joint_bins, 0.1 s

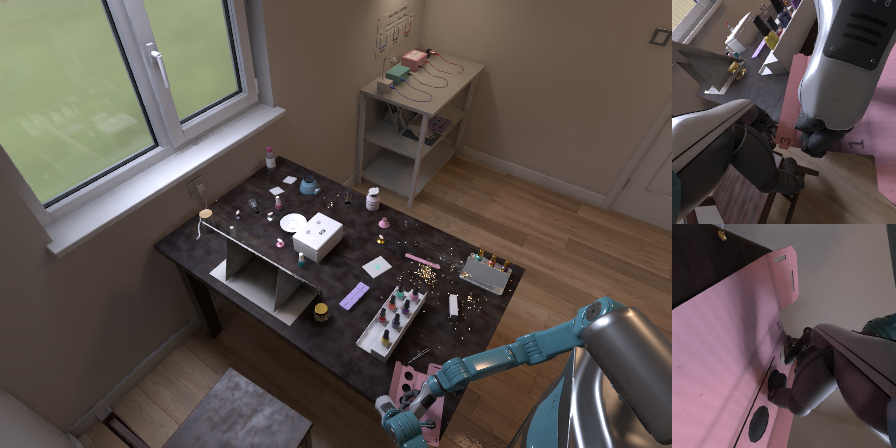R joints 22 13 -45 97 19 -43 -58, 490 8 759, 69 -2 -72, 3 100 0, 9, tips 18 32 105, 17 68 106, 6 44 67. L joints 35 15 -38 90 30 -69 -4, 510 67 762, -4 4 -100, -75 66 6, 19, tips 17 -21 106, 18 -66 104, 6 -44 76. Torso joints 286. Base. Camera 454 541 2058, 31 -64 -71, -90 -44 0

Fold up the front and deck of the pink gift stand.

122 129 128 138 122 124 131 48 128 124 129 128 130 128 128 128 131 131 127 128 123 129 130 126 51 128 128 128 128 127 129 128 128 128 128 128 128 128
